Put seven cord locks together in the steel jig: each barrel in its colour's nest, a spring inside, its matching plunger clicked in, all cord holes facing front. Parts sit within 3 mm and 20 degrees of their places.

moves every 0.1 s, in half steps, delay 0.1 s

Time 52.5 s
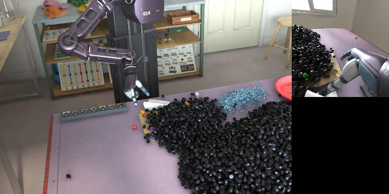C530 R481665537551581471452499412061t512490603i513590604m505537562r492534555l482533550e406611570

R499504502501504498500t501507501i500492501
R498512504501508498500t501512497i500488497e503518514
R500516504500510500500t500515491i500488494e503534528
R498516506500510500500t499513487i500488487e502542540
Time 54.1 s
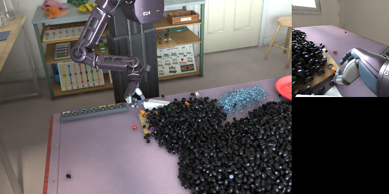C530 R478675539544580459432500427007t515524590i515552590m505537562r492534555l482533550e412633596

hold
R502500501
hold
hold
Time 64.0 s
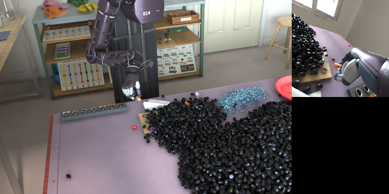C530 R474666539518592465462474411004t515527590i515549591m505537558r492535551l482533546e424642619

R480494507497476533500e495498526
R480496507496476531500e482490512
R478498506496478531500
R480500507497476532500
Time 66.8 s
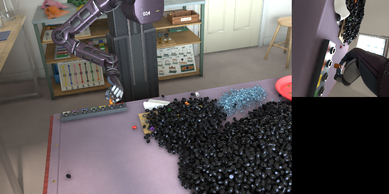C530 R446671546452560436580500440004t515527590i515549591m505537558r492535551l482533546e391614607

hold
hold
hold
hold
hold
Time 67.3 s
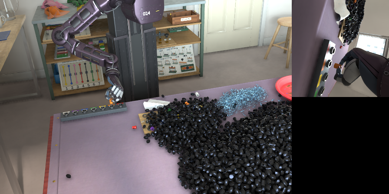C530 R446671546452560436580500440004t515527590i515549591m505537558r492535551l482533546e391614607

hold
hold
hold
hold
hold
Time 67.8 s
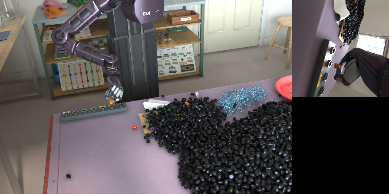C530 R446671546452560436580500440004t515527590i515549591m505537558r492535551l482533546e391614607

hold
hold
hold
hold
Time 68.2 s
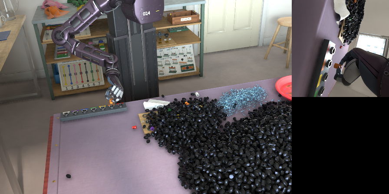C530 R446671546452560436580500440004t515527590i515549591m505537558r492535551l482533546e391614607

hold
hold
hold
hold
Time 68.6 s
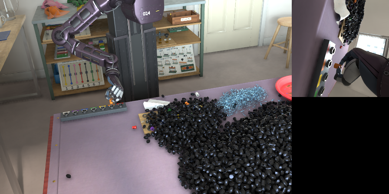C530 R446671546452560436580500440004t515527590i515549591m505537558r492535551l482533546e391614607

hold
hold
hold
hold
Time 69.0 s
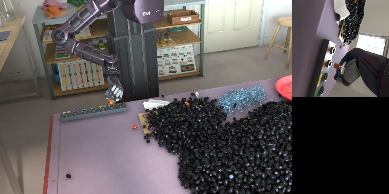C530 R446671546452560436580500440004t515527590i515549591m505537558r492535551l482533546e391614607

hold
hold
hold
hold
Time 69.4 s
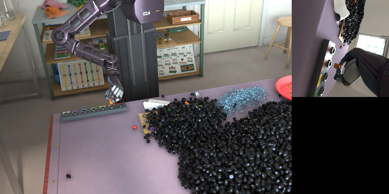C530 R446671546452560436580500440004t515527590i515549591m505537558r492535551l482533546e391614607

hold
hold
hold
hold
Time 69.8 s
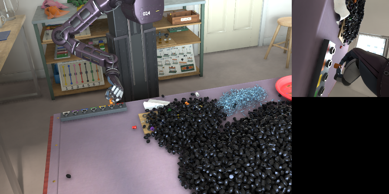C530 R446671546452560436580500440004t515527590i515549591m505537558r492535551l482533546e391614607

hold
hold
hold
hold
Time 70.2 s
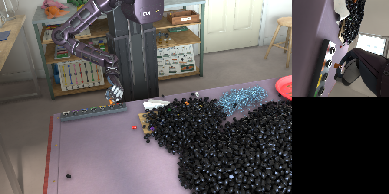C530 R446671546452560436580500440004t515527590i515549591m505537558r492535551l482533546e391614607

hold
hold
hold
hold
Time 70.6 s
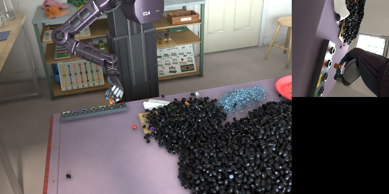C530 R446671546452560436580500440004t515527590i515549591m505537558r492535551l482533546e391614607

hold
hold
hold
hold
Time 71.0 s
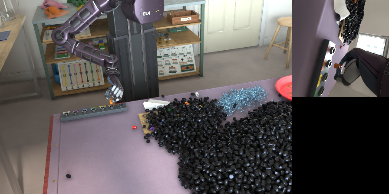C530 R446671546452560436580500440004t515527590i515549591m505537558r492535551l482533546e391614607

hold
hold
hold
hold
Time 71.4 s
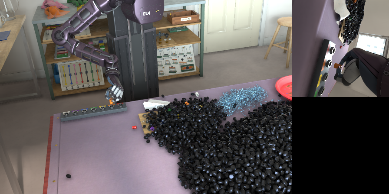C530 R446671546452560436580500440004t515527590i515549591m505537558r492535551l482533546e391614607

hold
hold
hold
hold
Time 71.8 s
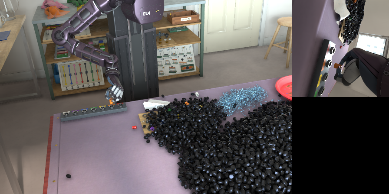C530 R446671546452560436580500440004t515527590i515549591m505537558r492535551l482533546e391614607

hold
hold
hold
hold
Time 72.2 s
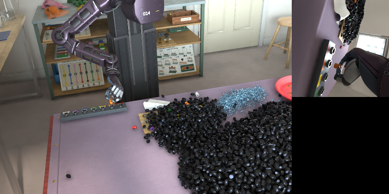C530 R446671546452560436580500440004t515527590i515549591m505537558r492535551l482533546e391614607

hold
hold
hold
hold
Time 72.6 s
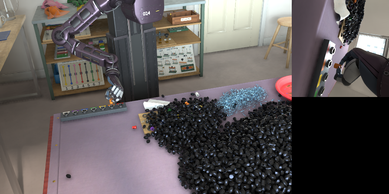C530 R446671546452560436580500440004t515527590i515549591m505537558r492535551l482533546e391614607

hold
hold
hold
hold
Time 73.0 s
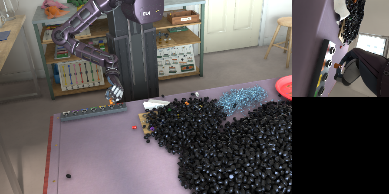C530 R446671546452560436580500440004t515527590i515549591m505537558r492535551l482533546e391614607

hold
hold
R501506498498488499500
R500512496498476499500e485468479
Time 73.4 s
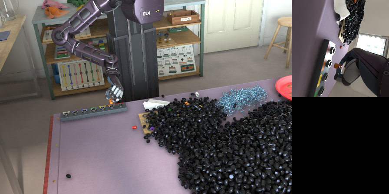C530 R446671546454560434582500442004t515527590i515549591m505537558r492535551l482533546e390613607

R500516496500478500500e489476480
R501516498
R502512501
R502508501
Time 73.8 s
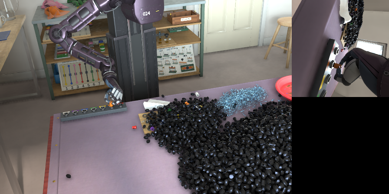C530 R446674546461560430587500451004t515527590i515549591m505537558r492535551l482533546e389610605

R502508501
R503508499
R503506499
R502506501
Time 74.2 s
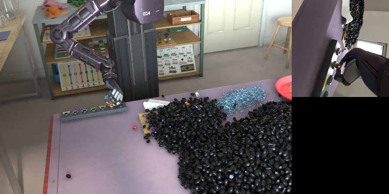C530 R446676545461560430587500451004t515527590i515549591m505537558r492535551l482533546e389612606

hold
Rt500502499
Rt500501500i500499500
Rt500499500i500501500
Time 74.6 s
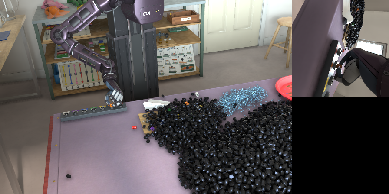C530 R446676546461560430587500451004t515526590i515549591m505537558r492535551l482533546e390612606

Rt500497500i500503500
Rt500495501i500505500
Rt500496500
Rt500499500i499504500m500500502r500500502l500500501
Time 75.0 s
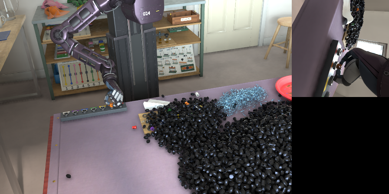C530 R446676546461560430587500451011t514522591i515554592m505537558r492535551l482533546e390612606

Rm500500503
Rm500500504
Rr500500502l500500501
Rl500500501
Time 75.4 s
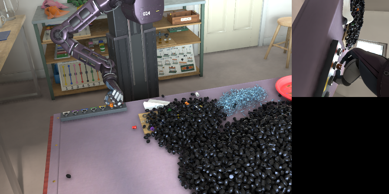C530 R446676546461560430587500451011t514523590i514556592m505536562r492535553l482533547e390612606

Rl500500501
Rr500499501l500500501
Rl500500501
Rl500500501
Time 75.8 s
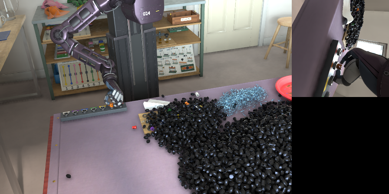C530 R446676546461560430587500451011t514523590i514556592m505537562r492534555l482533549e390612606

Rl500499501
hold
hold
hold
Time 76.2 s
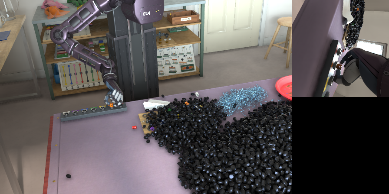C530 R446676546461560430587500451011t514523590i514556592m505537562r492534555l482532550e390612606

hold
hold
hold
hold
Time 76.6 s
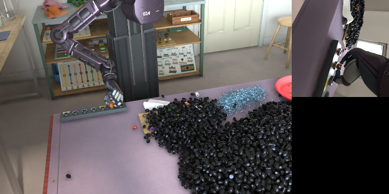C530 R446676546461560430587500451011t514523590i514556592m505537562r492534555l482532550e390612606

hold
hold
hold
hold
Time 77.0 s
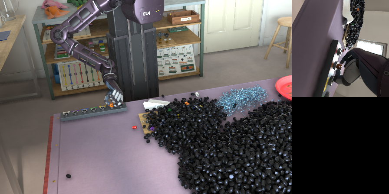C530 R446676546461560430587500451011t514523590i514556592m505537562r492534555l482532550e390612606

hold
hold
hold
hold
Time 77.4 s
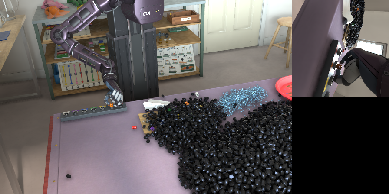C530 R446676546461560430587500451011t514523590i514556592m505537562r492534555l482532550e390612606

hold
hold
hold
hold
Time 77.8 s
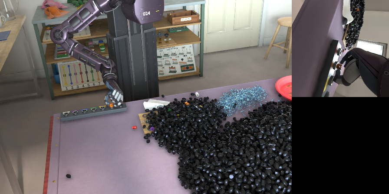C530 R446676546461560430587500451011t514523590i514556592m505537562r492534555l482532550e390612606

hold
hold
hold
hold
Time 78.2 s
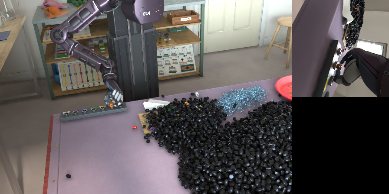C530 R446676546461560430587500451011t514523590i514556592m505537562r492534555l482532550e390612606

hold
hold
hold
hold
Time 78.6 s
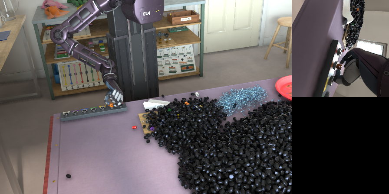C530 R446676546461560430587500451011t514523590i514556592m505537562r492534555l482532550e390612606

hold
hold
hold
hold
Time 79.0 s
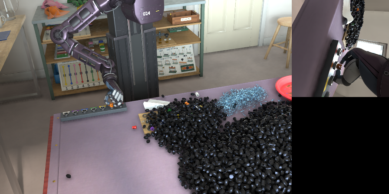C530 R446676546461560430587500451011t514523590i514556592m505537562r492534555l482532550e390612606

hold
hold
hold
hold
hold
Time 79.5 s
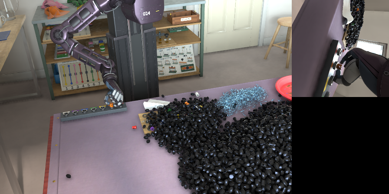C530 R446676546461560430587500451011t514523590i514556592m505537562r492534555l482532550e390612606

hold
hold
hold
hold
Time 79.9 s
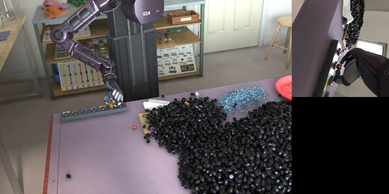C530 R446676546461560430587500451011t514523590i514556592m505537562r492534555l482532550e390612606

hold
hold
hold
hold
hold
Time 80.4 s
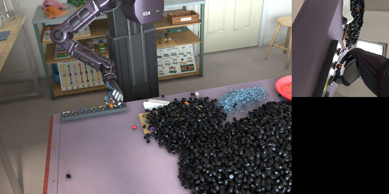C530 R446676546461560430587500451011t514523590i514556592m505537562r492534555l482532550e390612606

hold
hold
hold
hold
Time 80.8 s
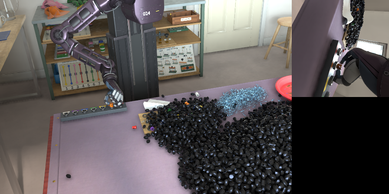C530 R446676546461560430587500451011t514523590i514556592m505537562r492534555l482532550e390612606

hold
hold
hold
hold
hold
